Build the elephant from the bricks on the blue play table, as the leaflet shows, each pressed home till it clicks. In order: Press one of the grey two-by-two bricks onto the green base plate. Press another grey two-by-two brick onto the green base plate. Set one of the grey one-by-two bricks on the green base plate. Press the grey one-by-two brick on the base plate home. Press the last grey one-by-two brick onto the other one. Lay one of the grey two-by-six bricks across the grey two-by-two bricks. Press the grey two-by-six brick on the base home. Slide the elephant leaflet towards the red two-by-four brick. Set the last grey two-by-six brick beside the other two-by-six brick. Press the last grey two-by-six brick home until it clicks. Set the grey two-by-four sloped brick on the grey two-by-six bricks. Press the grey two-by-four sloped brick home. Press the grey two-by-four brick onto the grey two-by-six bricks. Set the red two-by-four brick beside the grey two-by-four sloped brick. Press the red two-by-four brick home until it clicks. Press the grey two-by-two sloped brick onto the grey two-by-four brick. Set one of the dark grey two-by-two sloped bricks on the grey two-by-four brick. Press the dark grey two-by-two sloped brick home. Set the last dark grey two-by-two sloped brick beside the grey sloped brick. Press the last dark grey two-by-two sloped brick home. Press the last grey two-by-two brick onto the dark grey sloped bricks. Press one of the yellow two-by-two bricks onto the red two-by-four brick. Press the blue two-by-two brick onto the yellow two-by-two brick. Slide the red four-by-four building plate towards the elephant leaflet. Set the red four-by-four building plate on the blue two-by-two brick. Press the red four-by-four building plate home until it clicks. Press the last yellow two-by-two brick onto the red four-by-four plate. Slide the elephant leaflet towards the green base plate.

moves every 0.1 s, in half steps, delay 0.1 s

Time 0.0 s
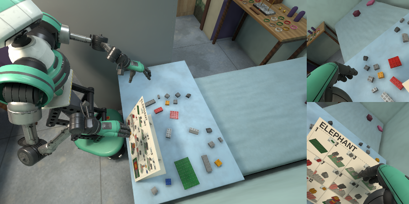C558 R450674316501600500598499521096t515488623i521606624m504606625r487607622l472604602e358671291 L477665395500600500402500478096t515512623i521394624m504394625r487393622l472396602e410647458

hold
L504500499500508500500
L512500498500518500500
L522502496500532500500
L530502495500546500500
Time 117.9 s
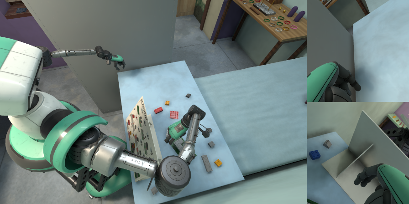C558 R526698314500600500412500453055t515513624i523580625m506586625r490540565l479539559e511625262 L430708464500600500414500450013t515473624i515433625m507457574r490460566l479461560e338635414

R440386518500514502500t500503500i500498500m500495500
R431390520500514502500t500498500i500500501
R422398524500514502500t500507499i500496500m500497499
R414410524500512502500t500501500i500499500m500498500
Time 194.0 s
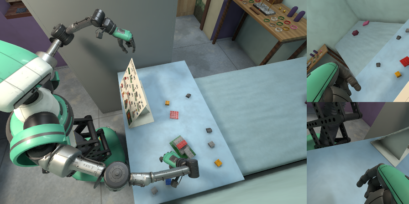C558 R512724282488598486426500567039t515509625i515583626m507543574r490540566l479539560e461656264 L463638426512599501401512503013t515473624i515433625m507457574r490460566l479461560e361628454

R470512446489426505500e496484478
R470510446490426503500
R468512447490428503500
R468512447490428501500
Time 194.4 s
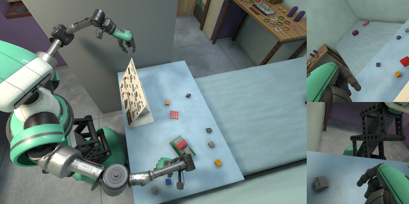C558 R506727271495597475402501522040t515509624i515584626m507543574r490540566l479539560e460653260 L463638426512599501401512503013t515473624i515433625m507457574r490460566l479461560e361628454

R468512449490430501500
R471512450491432498500
R472514454493438498500
R476514461494446500500
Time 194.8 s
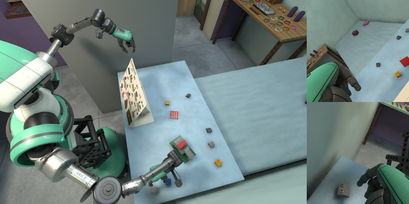C558 R501730260509595470404501472040t515509624i515584626m507543574r490540566l479539560e455650248 L463638426512599501401512504013t515473624i515433625m507457574r490460566l479461560e361628454

R483518472496462499500
R488520481498478499500
R493514490500490500500
hold
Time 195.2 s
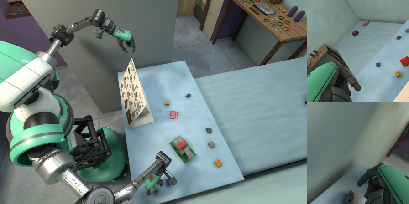C558 R497733254519594471416501445040t515509624i515584626m507543574r490540566l479539560e450650241 L463638426512599501401512503013t515473624i515433625m507457574r490460566l479461560e361628454

R500500500500500500500
hold
R500502500t500504501i500498500
R497516497t500506501i500495500e504498505
R493530492500502500500t500505500
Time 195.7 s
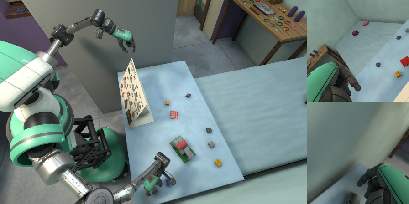C558 R497734253519594472417500444039t515510624i515583626m507543574r490540566l479539560e450650241 L463638426512599501401512503013t515473624i515433625m507457574r490460566l479461560e361628454

R494532493t500503500i500495500
R495528497t500503500i500495500
R500518500t500503500
R500510500t500504500
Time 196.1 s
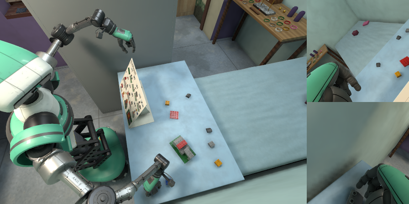C558 R496740252519594471417500445031t515515625i515578626m507543574r490540566l479539560e451651242 L463638426512599501401512503013t515473624i515433625m507457574r490460566l479461560e361628454

R500504500t500507499i500492499r500500499l500500499
Rt500501500i500499500r499500500l501500500
Ri500501500r499500500
Rt500498500r500500501
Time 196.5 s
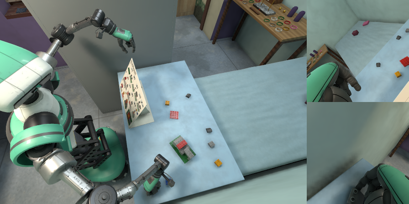C558 R496742252519594471417500445022t515521624i515571625m507543574r490540566l479539559e451652243 L463638426512599501401512503013t515473624i515433625m507457574r490460566l479461560e361628454

Rt500502500i500497500
Rt500509500i500492500
Rt500503500i500497500
Rt501510498i501491498m500500499r500500498l500500498
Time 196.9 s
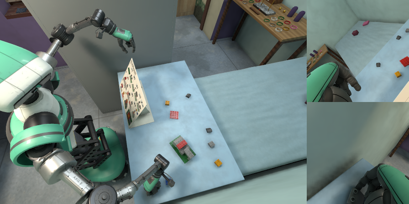C558 R496742252519594471417500445021t515521624i515571626m507543574r490540567l479539560e451652243 L463638426512599501401512503013t515473624i515433625m507457574r490460566l479461560e361628454

Rt500503499i500496499m500500501r500500499l500499500
Rt501511497i501488497m500500498r500500498l500500498
Rt501519495i502480494m500500497r500500497l500500497
Rt502522494i503478493l501500497
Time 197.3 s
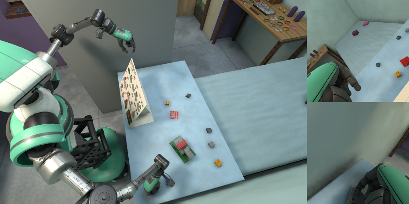C558 R496742252519594472417500445016t515525624i515568625m507543574r490540565l479539559e451652243 L463638426512599501401512503013t515473624i515433625m507457574r490460566l479461560e361628454

Rm500500497r500500497l501501497
Rm500500497r500500497l501501498
Rm500500497l500500498
R500496500m500500497r500500497l500500498
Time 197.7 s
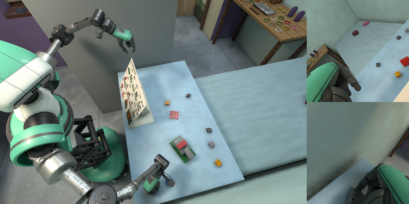C558 R496742252519594471417500445014t515526624i515567625m507544570r490540562l479540555e451652243 L463638426512599501401512503013t515473624i515433625m507457574r490460566l479461560e361628454

R500478500
R499456504m500500497r500501497l500501498
R492436523
R485426546
